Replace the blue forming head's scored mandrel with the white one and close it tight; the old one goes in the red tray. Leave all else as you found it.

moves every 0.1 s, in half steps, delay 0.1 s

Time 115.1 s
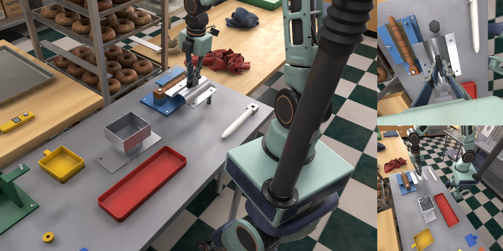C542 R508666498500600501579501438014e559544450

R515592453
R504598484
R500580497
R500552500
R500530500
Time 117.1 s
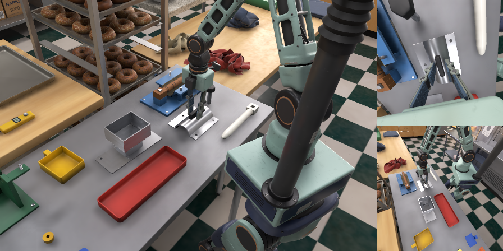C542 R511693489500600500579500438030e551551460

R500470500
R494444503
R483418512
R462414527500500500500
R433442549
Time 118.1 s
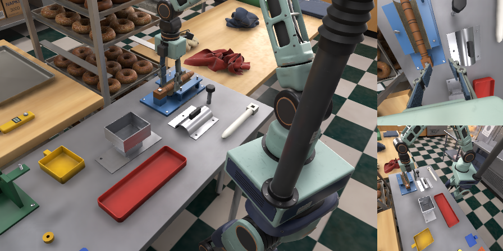C542 R485674509501600499579499438054e546555464

R459566530
R487566510
R499548501
R499530499501500501470
R500514500
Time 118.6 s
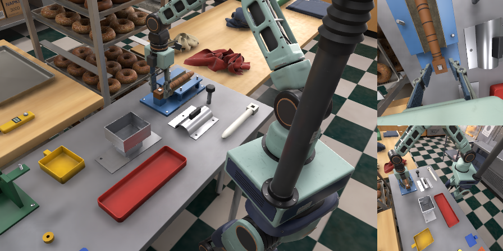C542 R477689515500600500579499438054e536569474

hold
R500500500
hold
hold
hold
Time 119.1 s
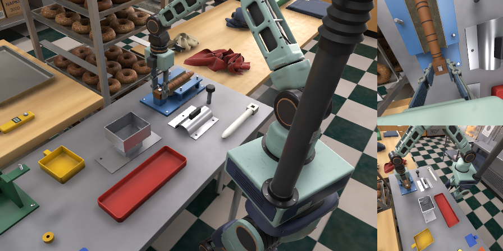C542 R477690515500600500579500438036e535569474

hold
hold
hold
R500498500
R500496500
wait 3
R500482500
R500464500
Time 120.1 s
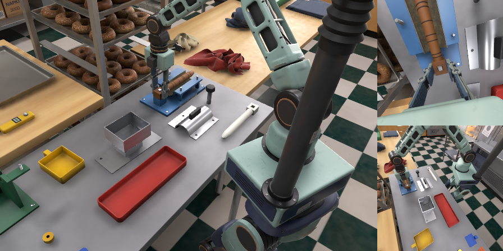C542 R477689515500600500579500438036e536569474

R500446500
R500432497
R497414483
R495410462
R488432427
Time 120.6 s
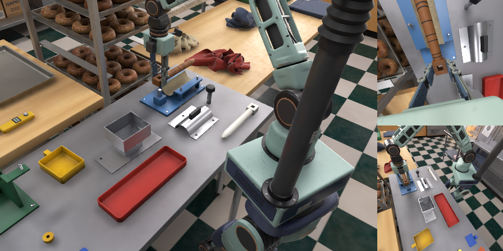C542 R476671512500600500579500438036e540562469

R482468398
R477488386
R480496386
R480500386
R478500384
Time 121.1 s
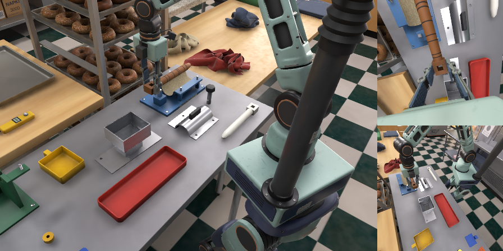C542 R471664484500600500579500438036e541551454

R480500386500502500500
R480500383
R480498386
R479498387
R478500382
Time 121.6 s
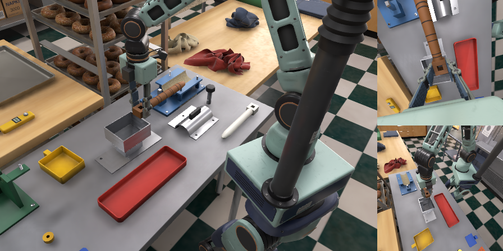C542 R465664452500600500578501437036e539547442

R480500386500502500500
R480500383
R478498384
R477500386
R478504384
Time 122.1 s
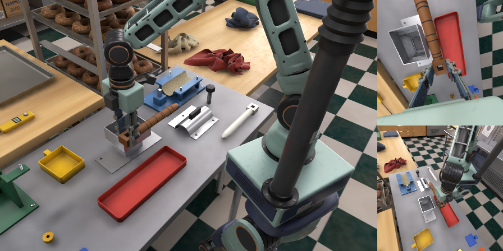C542 R459664420500600500577501437036e534547432

R481522393
R483544403
R486572434
R494588466
R498578487
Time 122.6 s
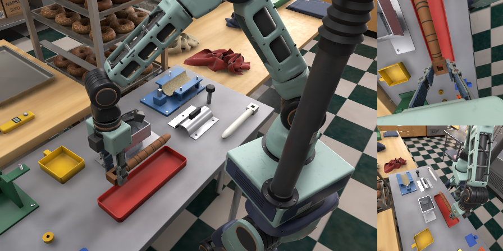C542 R455677395500600500577500437036e521553423

R500554497
R501528501
hold
hold
hold
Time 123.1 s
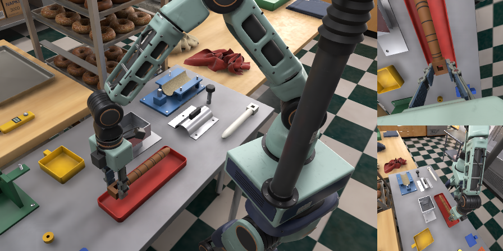C542 R455687394499600500577500437036e514559423

R500516500501502499500
R500534500
R499544499
R500542500
R500532500
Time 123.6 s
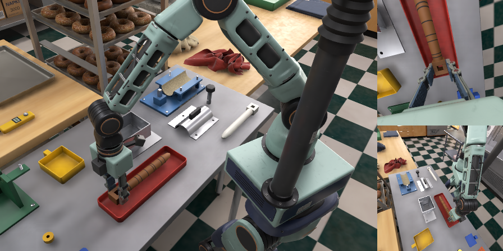C542 R454695394500600500577500436036e511562422

R500524500
R500516500
R500512500
R501508501
hold
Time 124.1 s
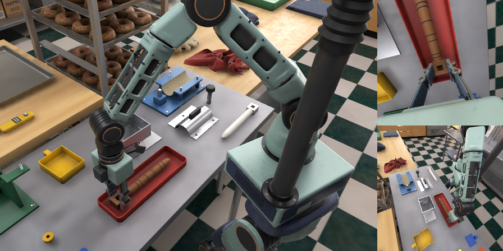C542 R454700394500600501577500436036e507565421

hold
R500500500
R500502500497500500511
hold
hold
hold
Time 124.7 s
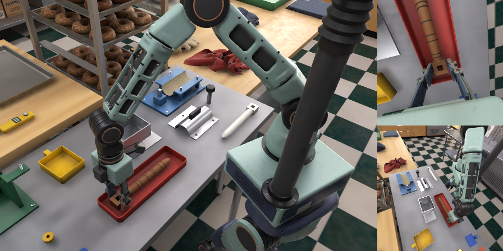C542 R454701394501600500577500436047e507566421

R500494500
R500472500
R501446501
R509416508
R519400524500502500500
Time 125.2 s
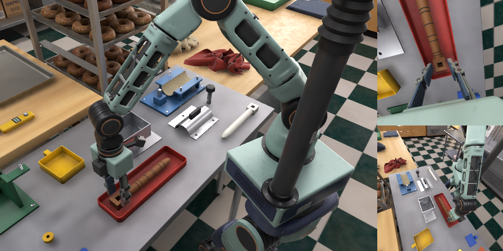C542 R455692395500600500577500436047e510562422

R543420550501508499500
R566454575501518499509
R578478592499538499500
R582494596499554499500
R582500596501566499500
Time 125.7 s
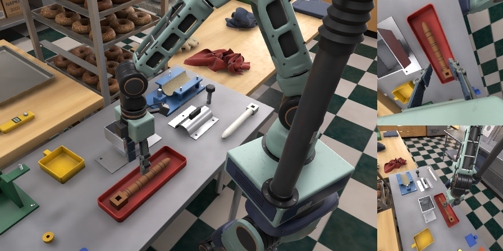C542 R470677413499600500562500421056e531548427

R579500594501574499500
R582500594500582497500
R581500592500586497500
R578500592501590499500
R576500588501588499500
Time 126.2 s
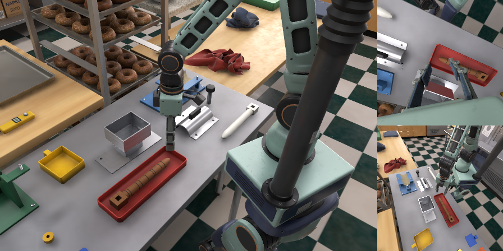C542 R492677439499600499490499400056e548541428

R575500587501590499500
R573500585500590497500
R573500585500590497500
R575500584503588497500
R580500584503588497500
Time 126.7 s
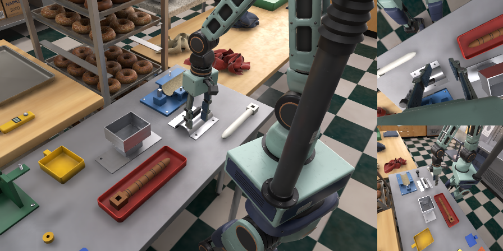C542 R513677462499600499418499442056e557538429

R587500582501590499500
R592500581501588499500
R594500578501584499500
R596500576500576497500
R597500581500572497500
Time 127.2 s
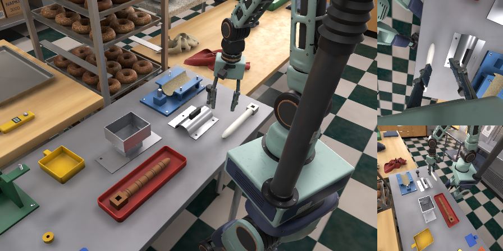C542 R538677484499600499402499522056e561538433

R594502578503560497500
R595504578503550497500
R593514574501530499500
R586526569
R557538547
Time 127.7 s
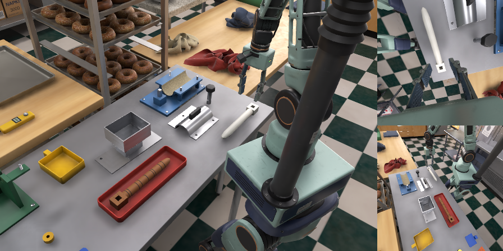C542 R564679505499600499422500563056e563542446

R527542524
R506528506
R500510500
hold
hold
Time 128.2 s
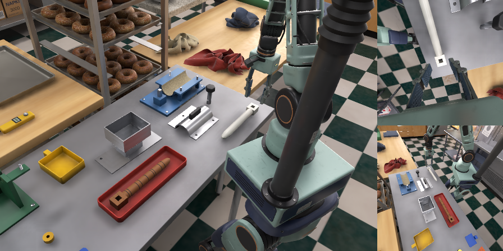C542 R570686509500600500422500562056e563546456

R500522503
R503544506
R501558504
R500558503
R500546500
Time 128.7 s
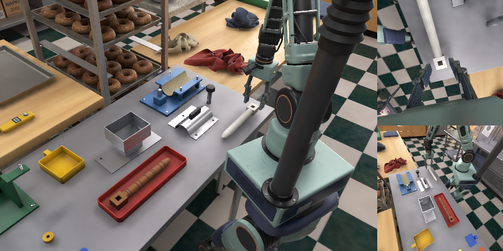C542 R571695510500600499421500562056e563550463

R500530500
R499514499
hold
R500500500
R500500500500500500468
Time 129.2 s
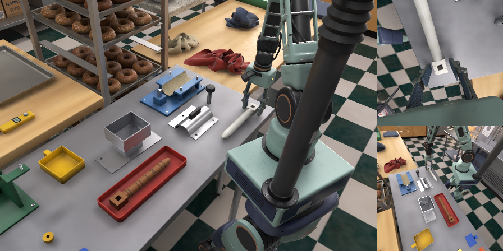C542 R570701510500600500421500562056e563554469

hold
hold
hold
hold
hold
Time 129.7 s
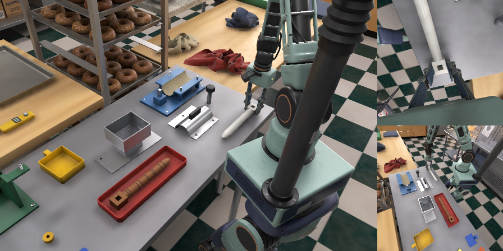C542 R570701510500600500421500562036e563554469

hold
hold
R500474500
R500444500
R499410499
R496390501
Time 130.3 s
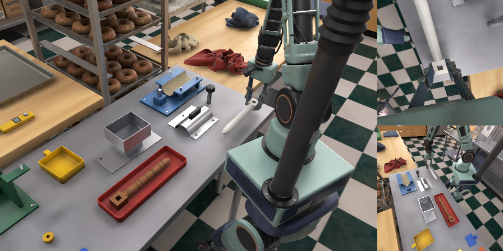C542 R570693510500600500421500562036e563551464

R475384503
R449400501499496499500
R418436504499482499500
R397470506500464500500
R400492506499438501500
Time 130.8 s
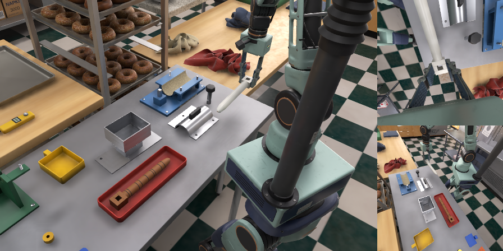C542 R557668511500600500416500554036e563541444

R417500503499420501500
R428500502499412501500
R435500504500410503500
R441500504500412503500
R442500502499410501500
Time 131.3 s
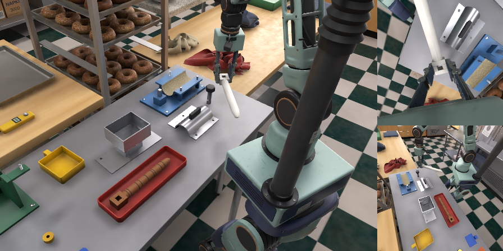C542 R535668512500600500402500479036e558543447

R445498502499412501500
R445500502499412501500
R448500502499412501500
R445500502499412501500
R445500502499410501500
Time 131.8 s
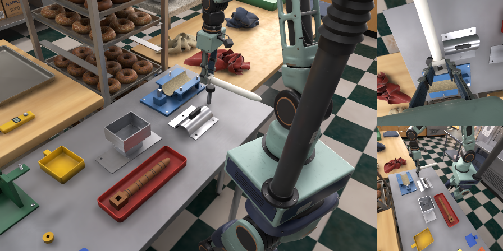C542 R520668513500600500451500413036e556545451

R445498502500410500500
R443498504501412501500
R439500502501412501500
R436500502500412500500
R427500504500412500500
